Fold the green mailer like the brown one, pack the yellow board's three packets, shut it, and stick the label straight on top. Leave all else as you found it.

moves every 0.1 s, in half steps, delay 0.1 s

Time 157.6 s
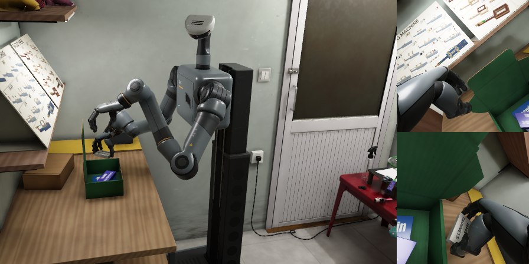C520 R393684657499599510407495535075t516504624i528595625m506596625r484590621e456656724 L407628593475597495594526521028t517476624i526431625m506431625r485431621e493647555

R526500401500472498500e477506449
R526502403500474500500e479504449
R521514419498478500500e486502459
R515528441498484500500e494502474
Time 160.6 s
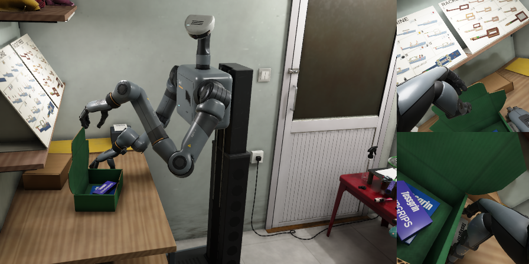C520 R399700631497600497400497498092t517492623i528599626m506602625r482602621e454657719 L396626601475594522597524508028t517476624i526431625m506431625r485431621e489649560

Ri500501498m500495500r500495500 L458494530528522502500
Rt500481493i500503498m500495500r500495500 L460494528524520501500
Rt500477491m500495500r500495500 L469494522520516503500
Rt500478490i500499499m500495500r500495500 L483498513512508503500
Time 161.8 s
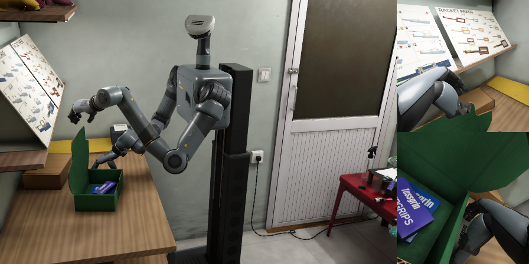C520 R399702631497600497400497498096t517470613i527588625m506585625r484584621e455658719 L385625610480585549597526495028t517476624i526431625m506431625r485431621e484649565

Ri500495500m500495500r500495500 L500500500
Ri500495500m500495500r500495500
Ri500495500m500495500r500495500
Ri500495500m500495500r500495500
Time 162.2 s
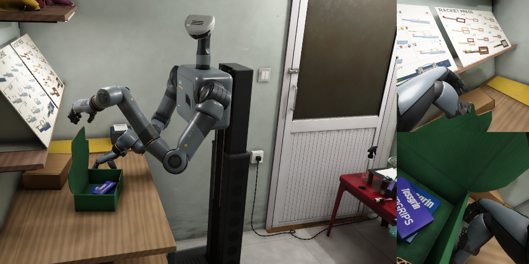C520 R399702631497600497400497498094t517470613i527582625m506579625r485578621e455658719 L385625610480585549597526495028t517476624i526431625m506431625r485431621e484649565

Ri500495500m500495500r500495500
Ri500495500m500495500r500495500
Ri500495500m500495500r500495500
Ri500495500m500495500r500495500
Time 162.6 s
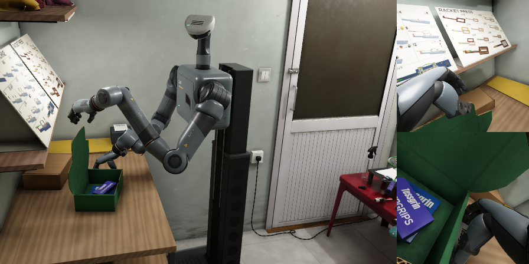C520 R399702631497600497400497498088t517470613i526576625m506573625r485572621e455658719 L385625610480585549597526495028t517476624i526431625m506431625r485431621e484649565

Ri500495500m500495500r500495500
Ri500495500m500494500r500495500
Ri500495500m500494500r500495500
Ri499495500m500494500r500495500
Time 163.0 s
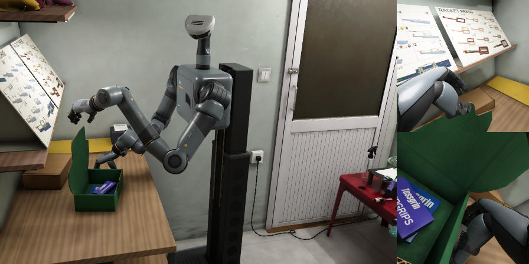C520 R399702631497600497400497498082t517470613i526570625m506567625r486566621e455658719 L385625610480585549597526495028t517476624i526431625m506431625r485431621e484649565

Ri499495500m500494500r500495500
Rt500516509i501516502m500515502r499514502
Rt500524511i503533501m500545498r497534502
Ri503536499m500556493r496539500
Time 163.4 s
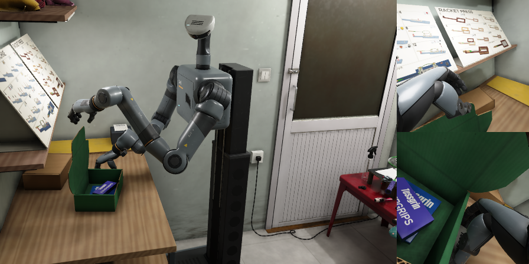C520 R399702631497600497400497498079t517471614i525567626m506564626r486563622e455658719 L385625610480585549597526495028t517476624i526431625m506431625r485431621e484649565

Rt500508502i503532493m500549487r497535494
Rt500490496i502521491m500520492r497527491
Rt500481491i502520488m500510492r498521490
Rt500477486i502520486m500509490r498518489
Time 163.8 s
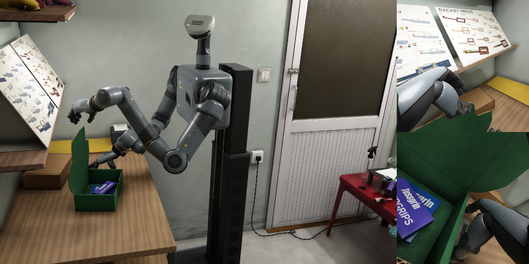C520 R399702631497600497400497498096t517488622i529608623m506622617r482608619e455658719 L385625610480585549597526495028t517476624i526431625m506431625r485431621e484649565

Rt500482487i502515488m500509491r498516488
Ri501507494
Ri501505495
hold
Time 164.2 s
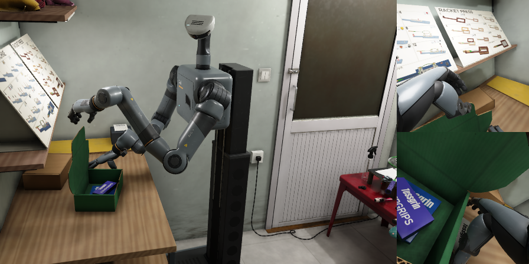C520 R399702631497600497400497498096t517470613i531627609m506630608r480629605e455658719 L385625610480585549597526495028t517476624i526431625m506431625r485431621e484649565

hold
R504500500t500501500i500498501m500499501r500499501
R508500498t500505503i499495504m500495504r501495505
R508500498
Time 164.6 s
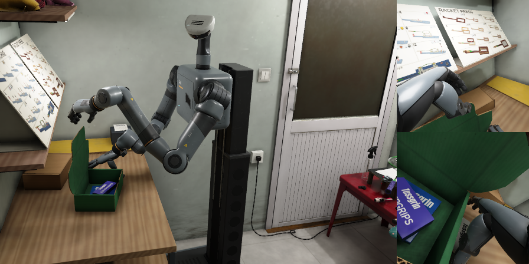C520 R399702631497600497400497498096t516463606i532629607m506631608r479631604e455658719 L385625610480585549597526495028t517476624i526431625m506431625r485431621e484649565

R508500500t500504505i500496504m500495504r501494505
R508500500t500504505i500496503m500496504r501494505
R506500500t500505505i500496504m500496504r501494504 L500504500
Rt500505504i499495504m500496504r501494504 L500520500
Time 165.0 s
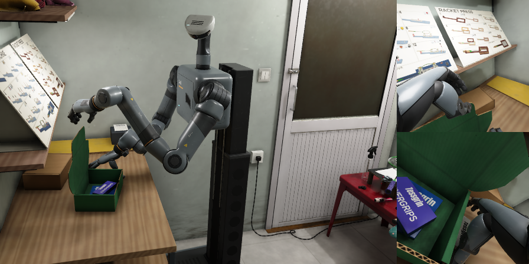C520 R401702631497600497400497498096t517469612i531624611m506625612r480624610e456658719 L385625610480585549597526495028t517476624i526431625m506431625r485431621e484649565

Rm500495504r501494504 L498540500500498498500t500497500i500503500m500503500r500503500
Ri499494504m500494504 L498552500500498496500t500494500i500505500m500505500r500505500
Rt500501501i499495504m500494504r500495503 L498554500500500496500m500505500
Rt500502500i499495503m500494503r501495503 L498544500500500496500t500495500i500505500m500505500r500505500
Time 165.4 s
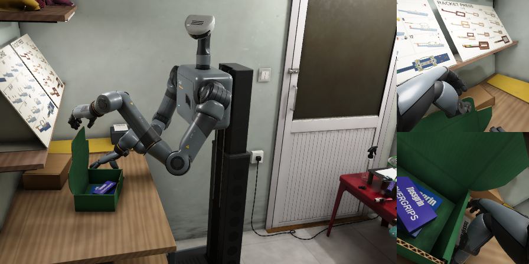C520 R401702631497600497400497498096t517474616i530619616m506619618r481617615e456658719 L384632610481585548597524495024t517474624i525433625m506433625r486433621e487651566

Rt500502500i499494503m500495503r500495503 L500530500t500496500i500505500m500505500r500505500
Ri499494503m500495503r500496503 L500514500t500496500i500505500m500505500r500505500
Rt500504501m500495503r500496503 L500504500t500496500i499505500m500505500r500505500
Rt500505502i500497502m500495503r500495503 Lt500496500i499506500m500505500r500505500
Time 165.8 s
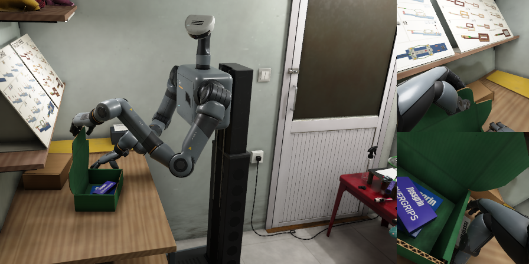C520 R401702631497600497400497498096t517477617i530612620m506613621r482612618e456658719 L384639610483586548597522495012t517468624i525439625m506439625r486439621e490653566

Ri500497502m500495502r501494502 Lt500495500i499506500m500505500r500505500
Rt500505503i500497502m500495501r501494501 Lt500495500i499506500m500505500r500505500
Ri500496502m500495500r500495500 Lt500495500i500505500m500505500r500505500
Rt500504503i500495502m500494500r500495500 Lt500498499i500503499m500501500r501506500
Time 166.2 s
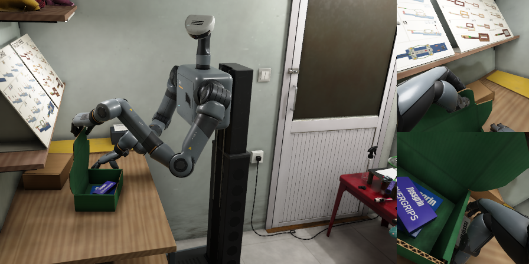C520 R401702631497600497400497498096t517482619i529608622m506607624r482605621e456658719 L384639610482586548597523495002t517463624i524444625m506445625r487445621e490653566

Rt500505502m500494500r500495500 Lt500493497i500506497m500500499
Rt500506502m500494500r500495500 Lt501489495i499508496m500501498
Rt500507502i500496500m500494500r500495500 Lt501487495m500502498
Rt500509502i499494500m500494500r500495500 Li499509497r500501500
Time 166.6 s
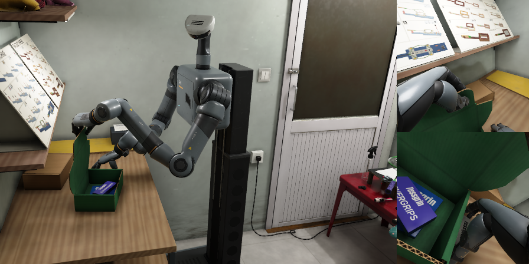C520 R401702631497600497400497498096t517487622i529603624m506599624r483599621e456658719 L384639610483586548597522495000t517462623i524445625m506447624r487450621e490653566

Ri499494500m500494500r500495500 Lr500503499
Ri499494500m500494500r500495500
Rt500485494i499494500m500494500r500495500
Rt500482492i499494500m500499500r500495500
